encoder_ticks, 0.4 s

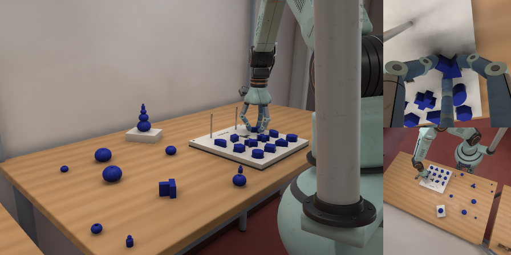R joints 40 38 99 8 37 89, 381 -334 38, 0 0 -100, -70 -71 0, 30, tips 0 -22 146, 19 12 146, -20 12 146. Torso joints 276. Base. Camera -219 616 365, 67 -69 -29, -72 -70 0
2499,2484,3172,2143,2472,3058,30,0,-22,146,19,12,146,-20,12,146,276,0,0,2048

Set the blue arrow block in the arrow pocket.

2499,2481,3172,2143,2475,3059,44,0,-31,146,27,16,146,-28,16,146,276,0,0,2048
